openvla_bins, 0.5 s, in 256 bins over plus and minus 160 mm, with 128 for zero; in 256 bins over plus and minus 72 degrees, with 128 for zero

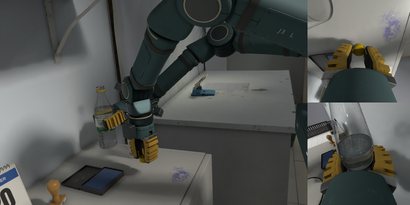R -175 63 959, -78 40 -49, -59 -18 79, 53. L -27 149 809, 8 96 28, 71 14 -69, 25. Camera 427, -8 -96 -28

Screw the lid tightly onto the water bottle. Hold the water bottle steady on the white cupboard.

198 110 167 128 128 128 127 137 75 120 128 121 126 19
